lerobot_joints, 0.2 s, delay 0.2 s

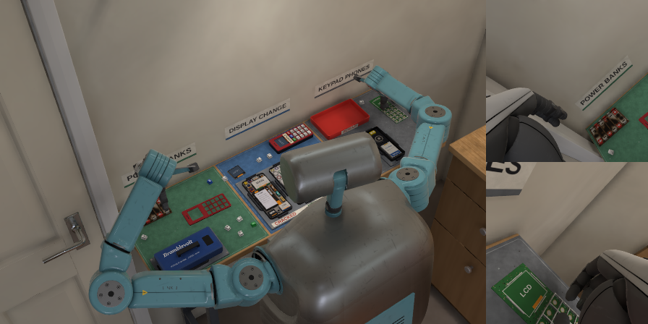R joints 82 61 -81 60 47 -79 91, 538 -635 24, 1 -3 -100, 9 -100 3, 9, tips 17 30 107, 18 64 108, 6 43 74. L joints 121 69 -67 123 91 -101 52, 413 299 323, 0 0 -100, -100 0 0, 96, tips 15 12 123, 21 -106 124, 4 -106 125. Torso joints 284. Base. Camera -590 612 1551, 58 -33 -74, -53 -84 -4
{"right_j1.pos": 82.0, "right_j2.pos": 61.2, "right_j3.pos": -81.0, "right_j4.pos": 59.9, "right_j5.pos": 46.8, "right_j6.pos": -78.8, "right_j7.pos": 90.5, "right_grip.pos": 10, "right_thumb_x.pos": 17.1, "right_thumb_y.pos": 29.5, "right_thumb_z.pos": 106.9, "right_index_x.pos": 17.7, "right_index_y.pos": 64.2, "right_index_z.pos": 107.7, "right_middle_x.pos": 6.5, "right_middle_y.pos": 43.1, "right_middle_z.pos": 74.4, "left_j1.pos": 120.8, "left_j2.pos": 69.4, "left_j3.pos": -66.9, "left_j4.pos": 122.8, "left_j5.pos": 90.8, "left_j6.pos": -100.7, "left_j7.pos": 52.4, "left_grip.pos": 100, "left_thumb_x.pos": 15.2, "left_thumb_y.pos": 12.0, "left_thumb_z.pos": 123.1, "left_index_x.pos": 21.2, "left_index_y.pos": -105.7, "left_index_z.pos": 124.2, "left_middle_x.pos": 4.1, "left_middle_y.pos": -106.2, "left_middle_z.pos": 125.3, "t1.pos": 283.9, "forward.pos": 0.0, "left.pos": 0.0, "turn_left.pos": 0.0}

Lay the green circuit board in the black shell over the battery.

{"right_j1.pos": 81.8, "right_j2.pos": 57.9, "right_j3.pos": -81.0, "right_j4.pos": 54.0, "right_j5.pos": 46.4, "right_j6.pos": -78.9, "right_j7.pos": 90.8, "right_grip.pos": 10, "right_thumb_x.pos": 17.1, "right_thumb_y.pos": 29.4, "right_thumb_z.pos": 106.9, "right_index_x.pos": 17.6, "right_index_y.pos": 64.9, "right_index_z.pos": 107.7, "right_middle_x.pos": 6.5, "right_middle_y.pos": 43.1, "right_middle_z.pos": 74.6, "left_j1.pos": 120.8, "left_j2.pos": 69.4, "left_j3.pos": -66.9, "left_j4.pos": 122.8, "left_j5.pos": 90.8, "left_j6.pos": -100.7, "left_j7.pos": 52.4, "left_grip.pos": 100, "left_thumb_x.pos": 15.2, "left_thumb_y.pos": 12.0, "left_thumb_z.pos": 123.1, "left_index_x.pos": 21.2, "left_index_y.pos": -105.7, "left_index_z.pos": 124.2, "left_middle_x.pos": 4.1, "left_middle_y.pos": -106.2, "left_middle_z.pos": 125.3, "t1.pos": 283.9, "forward.pos": 0.0, "left.pos": 0.0, "turn_left.pos": 0.0}
